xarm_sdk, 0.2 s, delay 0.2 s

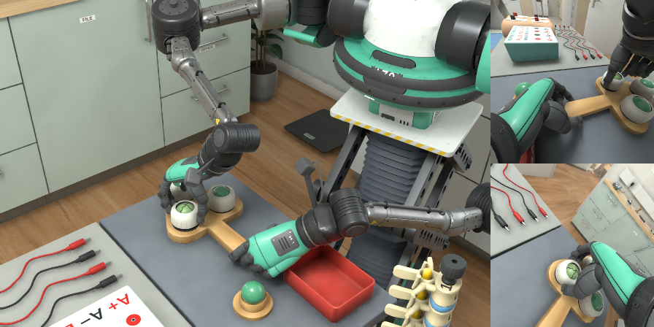R 481 -218 47, 0 0 -100, 9 -100 0, 50, tips 14 13 124, 24 79 125, 6 78 125, -10 40 59, -21 40 53. L 474 -81 17, -19 -65 -74, -96 27 1, 20, tips 15 -22 124, 15 -69 125, 7 -45 63, -10 -43 56, -22 -42 51. Base. Camera 1106 372 767, -66 -48 -58, -59 81 1
right.set_servo_cartesian([480.6, -217.7, 46.8, 179.9, -0.2, 5.0])
right.set_gripper_position(441)
right.move_thumb(14.4, 13.5, 124.4)
right.move_index(23.6, 78.8, 125.3)
right.move_middle(6.5, 77.8, 125.0)
right.move_ring(-9.6, 40.1, 59.0)
right.move_little(-21.2, 40.3, 53.4)
left.set_servo_cartesian([473.7, -80.8, 17.1, 179.6, -42.4, -105.4])
left.set_gripper_position(177)
left.move_thumb(15.4, -22.1, 124.1)
left.move_index(15.0, -69.3, 125.3)
left.move_middle(6.6, -44.9, 62.6)
left.move_ring(-10.4, -43.0, 56.1)
left.move_little(-22.1, -41.8, 51.2)
base.move(0.0, 0.0, 0.0)

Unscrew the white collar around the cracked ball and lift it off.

right.set_servo_cartesian([482.5, -219.1, 47.5, 179.9, 0.0, 47.7])
right.set_gripper_position(310)
right.move_thumb(14.5, 22.4, 123.4)
right.move_index(23.3, 75.7, 125.1)
right.move_middle(6.5, 75.1, 124.8)
right.move_ring(-10.1, 42.1, 56.9)
right.move_little(-21.1, 41.3, 51.7)
left.set_servo_cartesian([473.4, -79.5, 15.7, 179.4, -42.3, -105.3])
left.set_gripper_position(44)
left.move_thumb(16.9, -52.8, 114.2)
left.move_index(19.3, -39.3, 114.4)
left.move_middle(6.6, -44.9, 62.5)
left.move_ring(-10.7, -42.5, 55.6)
left.move_little(-21.7, -41.7, 51.2)
base.move(0.0, 0.1, 0.0)
